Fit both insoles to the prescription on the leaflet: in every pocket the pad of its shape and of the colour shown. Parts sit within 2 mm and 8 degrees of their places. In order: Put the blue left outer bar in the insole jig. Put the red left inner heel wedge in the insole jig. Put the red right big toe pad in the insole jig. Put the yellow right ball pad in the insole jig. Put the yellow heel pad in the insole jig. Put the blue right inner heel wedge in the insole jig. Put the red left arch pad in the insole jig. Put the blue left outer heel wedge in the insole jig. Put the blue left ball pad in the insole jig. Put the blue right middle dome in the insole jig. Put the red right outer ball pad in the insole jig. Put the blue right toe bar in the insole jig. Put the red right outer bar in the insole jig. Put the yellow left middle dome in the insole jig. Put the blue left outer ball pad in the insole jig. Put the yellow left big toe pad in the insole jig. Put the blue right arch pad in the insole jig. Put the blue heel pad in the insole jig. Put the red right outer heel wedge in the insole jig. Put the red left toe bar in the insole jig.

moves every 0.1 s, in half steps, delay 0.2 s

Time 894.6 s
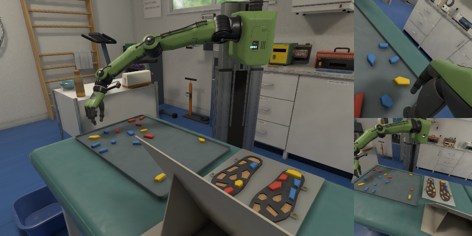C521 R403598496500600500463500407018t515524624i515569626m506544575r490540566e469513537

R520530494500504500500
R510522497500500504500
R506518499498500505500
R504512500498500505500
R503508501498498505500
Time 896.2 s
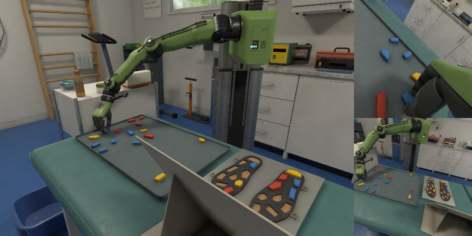C521 R410609495501600500459500409009t515529625i515561627m506544575r490540566e470516540

Rt502513496i502489496
Rm500500497r500500497
Rt501512497i501490497m500500497r500500497
Rm500500497
Rm500500497r500500497
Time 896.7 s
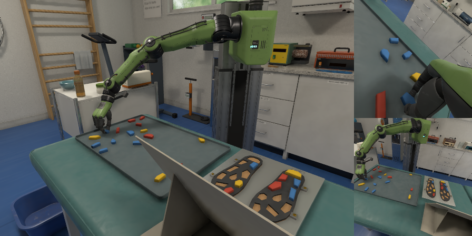C521 R410609495501600500459500409007t515530624i516560625m506544571r490540562e470516540

hold
R500490500m500500497r500501497e499490498
R500474500e499474498
R502460499m500500497r500501498e499462498
R503458501e500458500
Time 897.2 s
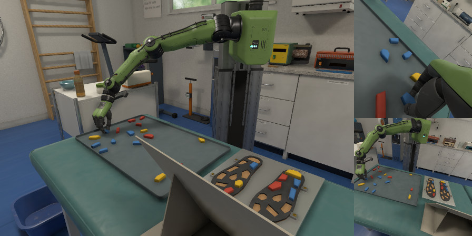C521 R410607495501600500459500409008t515530624i516560625m506545567r490541558e470513539

R503466501m500500497r500501499e500466500
R500482500
R500496500
hold
hold
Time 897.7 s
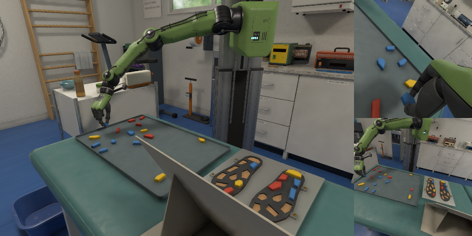C521 R410599495501600500459500409008t515530624i516560625m506545563r490542556e470507539

hold
R496498462494514505500
R493498425487530509500
R496500417483534511500
R501500428484534513500
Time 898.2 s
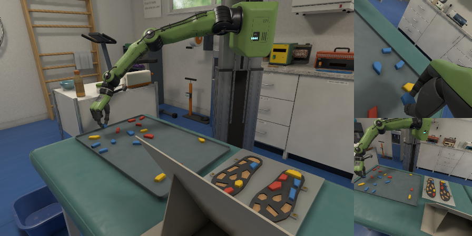C521 R409599487498600495450495414007t515530624i516560625m506545563r490543556e470507538

R506500436483534511500
R508498442483534511500
R512498449483534511500
R516496453484534508500
R519496459483536506500
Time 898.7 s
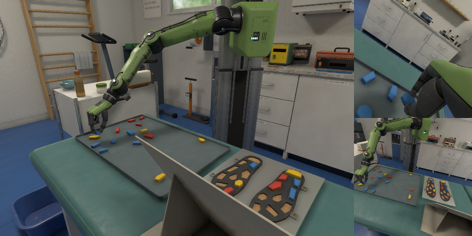C521 R410599469484597483426477437007t515530624i516560625m506545563r490543556e471511537

R524496463485538506500
R527496466487538505500
R529496469487538502500
R533496472488540499500
R538496474489542497500
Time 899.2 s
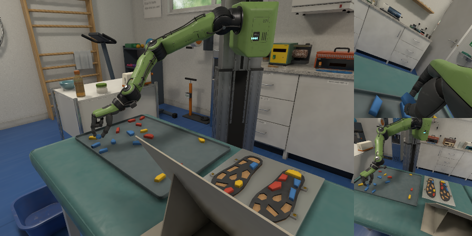C521 R417598459473594478410467470007t515530624i516560625m506545563r490543556e475522535

R544498475490544494500
R549500477491544491500
R555500476494546488500
R561502475494548483500
R569504472496550479500
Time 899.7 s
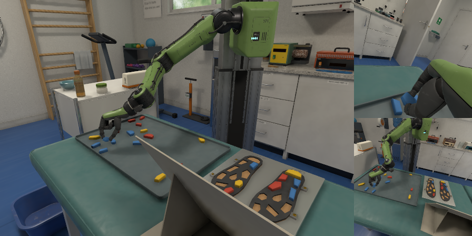C521 R429598452471594481405473513007t515530624i516560625m506545563r490543556e484537527

R575504471497550477500
R581504465498552474500
R583504464501552472500
R582502462504550473500
R580502463504552473500
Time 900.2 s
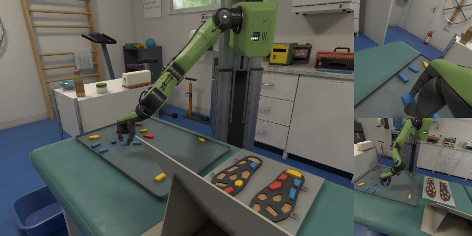C521 R451599443486598490419494558007t515530624i516560625m506545563r490543556e498546505

R576500468508552476500
R570498475510550479500
R553496484511540486500
R535496493509526491500
R517498498504514495500
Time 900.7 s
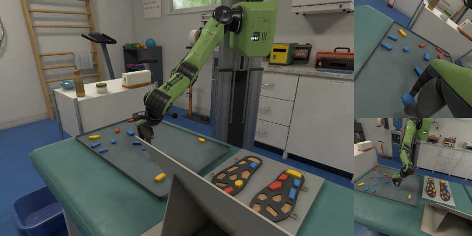C521 R471599435503600499453502588007t515530624i516560625m506545563r490543556e510540481

hold
hold
hold
R500500500 B501500503
B502500512
R502500499 B505500527
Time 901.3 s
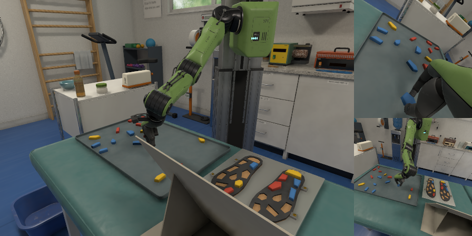C521 R473599435505600501459501591007t515530624i516560625m506545563r490543556e511538477

R504500498 B508500542
R505500497 B510500553
B511501562
B513501568
B514501571
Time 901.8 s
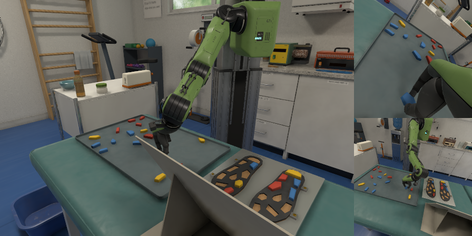C521 R492599415505600502446502584007t515530624i516560625m506545563r490543556e526538460

R502500499 B514501571
B513501570
B512501565
B511501557
R498498501 B509501546
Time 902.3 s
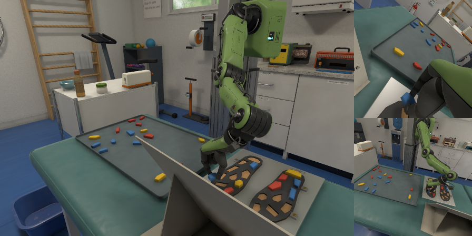C521 R535599386505600503426502567007t515530624i516560625m506545563r490543556e555538438

B506500533
B504500520
R496500502
R496500500
hold
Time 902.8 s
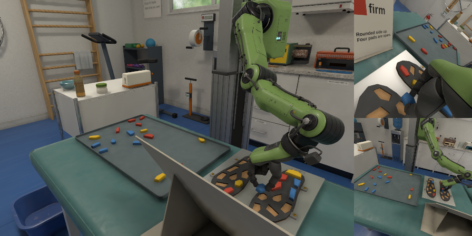C521 R558599376504600504417501556007t515530624i516560625m506545563r490543556e568538432

Rt502512497r499501499
hold
hold
R507512505495500503500
R514524509488500504500
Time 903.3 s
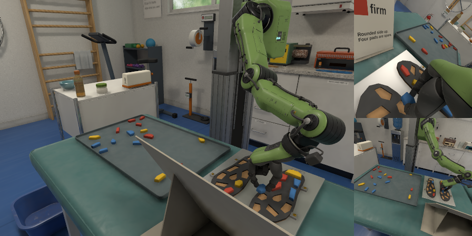C521 R557599376504600504417501556007t516530624i516560625m506545563r489543555e567538432

R510524506490500503500
R504516503
R500512500
R500510500
R502506499
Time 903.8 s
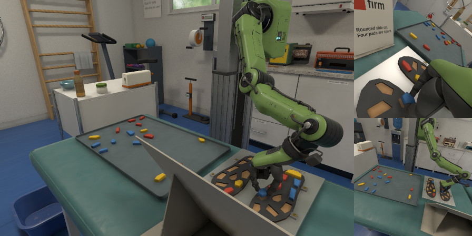C521 R559604377502600498417503556007t516530624i516560625m506545563r489543555e567542435

R502506499
R500504500500500500500
hold
hold
Rt501506499i501495499
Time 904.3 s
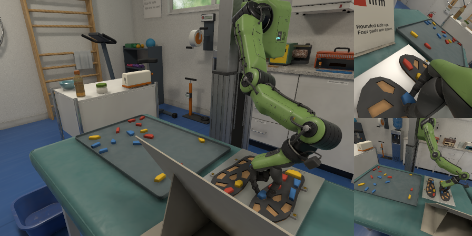C521 R559605377502600497417503556007t516530624i516560625m506545563r489543555e568541435

Rt500501500i500500501
Rt500499500i500502500
Rt500498500i499503500
Rt500497499i499504499
hold
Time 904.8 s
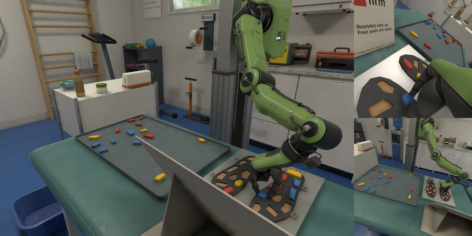C521 R559605377502600497417503556010t515527625i516560625m506544563r489543555e568542435

Ri499505500
Rt500501500
Ri499505501
Rm500498503r500498504
Ri500501500
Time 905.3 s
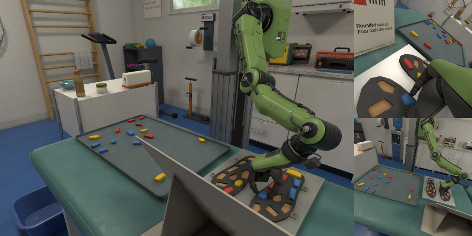C521 R559606377502600498417503556014t515526624i515566625m506544563r489543555e568542435

Rt500501500
Rm500500502
Rm500501501
Rt500502500m500501501
R500496500m500501501
R500484500e500484500
R500468500t500500501m500500502r501499502e500468500
